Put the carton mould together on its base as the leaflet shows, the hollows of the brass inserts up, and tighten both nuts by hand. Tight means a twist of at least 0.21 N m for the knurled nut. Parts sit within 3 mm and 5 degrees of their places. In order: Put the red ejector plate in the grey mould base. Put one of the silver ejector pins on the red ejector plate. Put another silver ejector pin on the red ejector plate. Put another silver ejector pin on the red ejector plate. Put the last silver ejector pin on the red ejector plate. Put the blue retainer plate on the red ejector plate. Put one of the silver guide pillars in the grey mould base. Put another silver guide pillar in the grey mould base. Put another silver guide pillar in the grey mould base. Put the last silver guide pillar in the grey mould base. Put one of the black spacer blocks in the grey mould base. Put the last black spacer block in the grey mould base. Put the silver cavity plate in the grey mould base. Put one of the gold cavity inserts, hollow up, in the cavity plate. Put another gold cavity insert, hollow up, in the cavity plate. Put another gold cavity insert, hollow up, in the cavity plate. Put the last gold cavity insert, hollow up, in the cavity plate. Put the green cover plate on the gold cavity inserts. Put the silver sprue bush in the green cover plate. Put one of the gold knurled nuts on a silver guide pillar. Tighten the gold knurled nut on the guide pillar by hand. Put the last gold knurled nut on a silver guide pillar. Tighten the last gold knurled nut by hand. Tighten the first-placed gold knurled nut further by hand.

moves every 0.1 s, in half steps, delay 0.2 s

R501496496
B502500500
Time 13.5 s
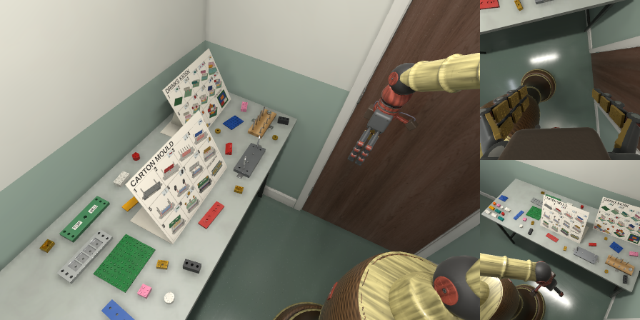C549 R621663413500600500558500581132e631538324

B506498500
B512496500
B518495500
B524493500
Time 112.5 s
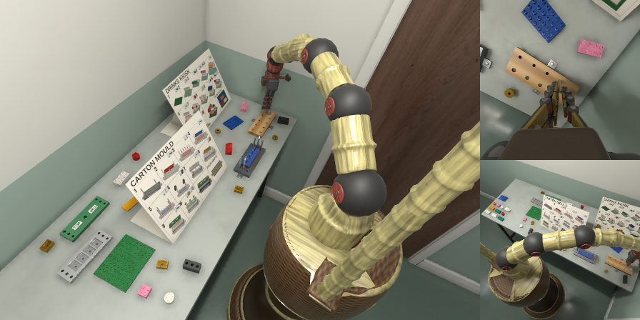C549 R559724544501600500486500599007e574604451

R454458419
R445484406
R445492404
R448496401
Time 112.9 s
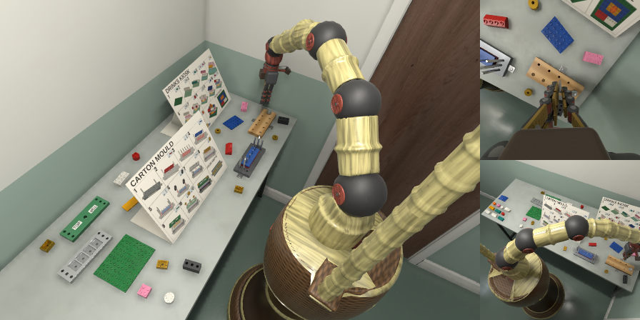C549 R552710532501600501486499599007e571587442

R454496396
R463496392
R469494391
R476494389
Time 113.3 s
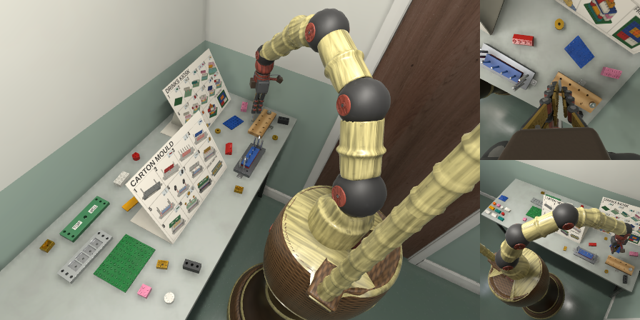C549 R541710511501600501486499599007e565576430

R482496389
R491498387
R497498386
R501496387
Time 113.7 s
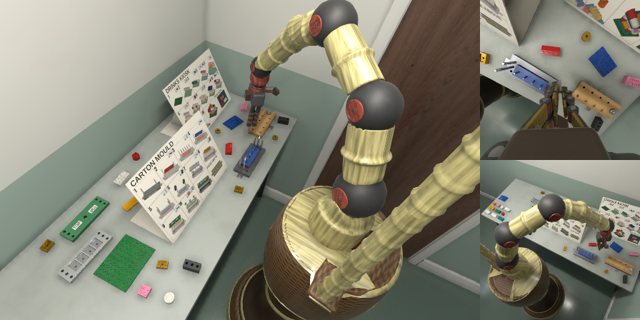C549 R536710488501600501486499599007e563566418

R503496387
R505504388
R505514396
R503534422
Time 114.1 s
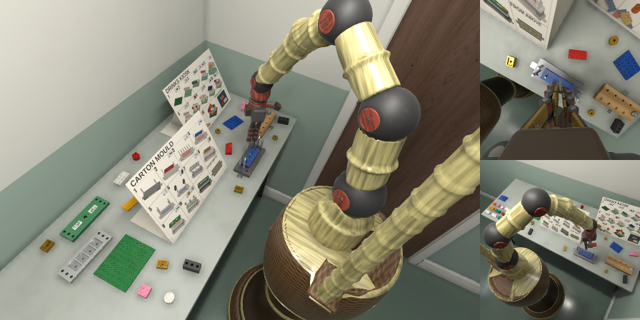C549 R535710464500600501486499599007e564558404

R501550453
R501554480
R501544494
R502522499
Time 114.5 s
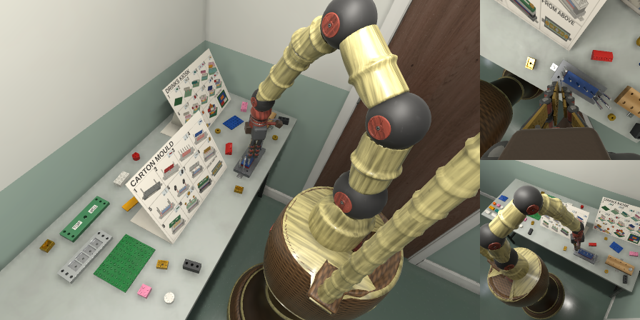C549 R536717447501600500486500599007e562558400

hold
hold
hold
hold
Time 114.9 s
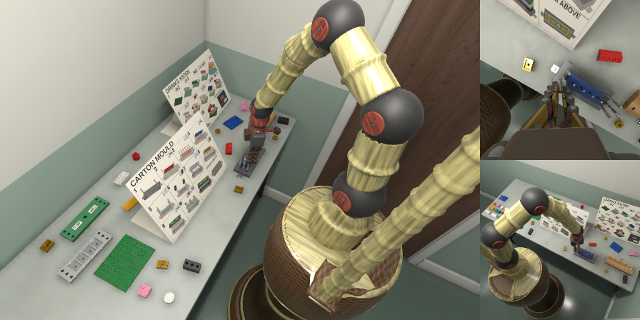C549 R536723447501600500486500599007e560562403

R500498500
R500498502
R501500502
hold
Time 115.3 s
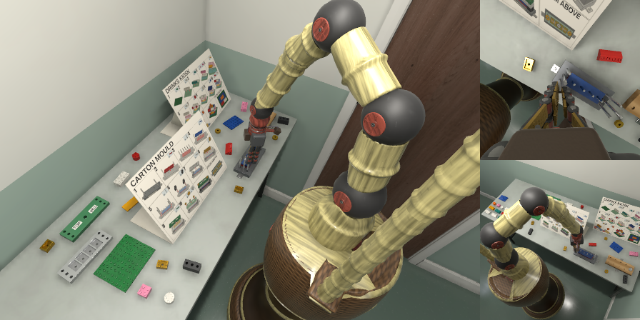C549 R536723446501600500486500599007e560562403

hold
hold
R501500496
R501504496
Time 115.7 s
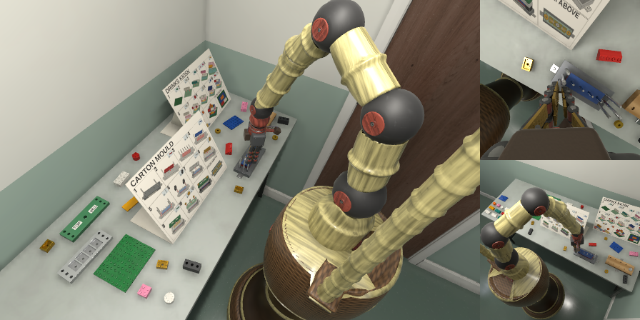C549 R536724447501600500486500599007e560562404

R501504496
R500502498
R500502498
R500502498
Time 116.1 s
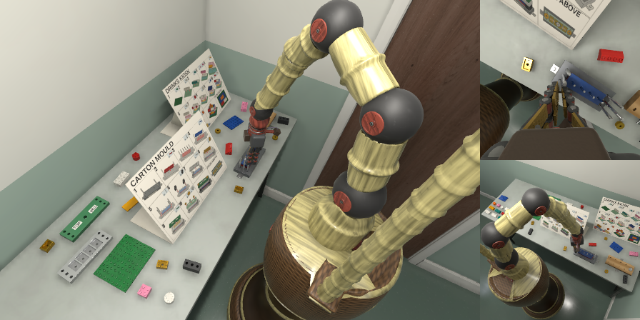C549 R536725447501600500486500599007e560563404

R500502498
R500502498
R500502498
R500502498
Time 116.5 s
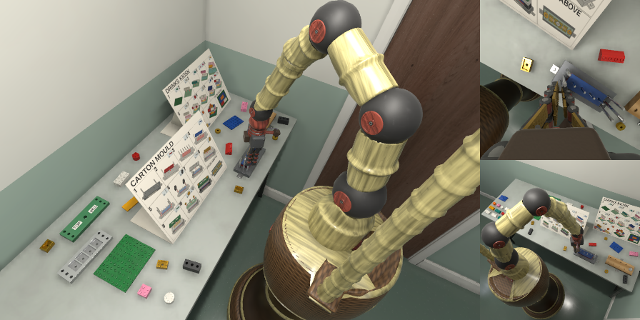C549 R536726447501600500486500599007e559563405

hold
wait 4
R503496497
hold
R501496496
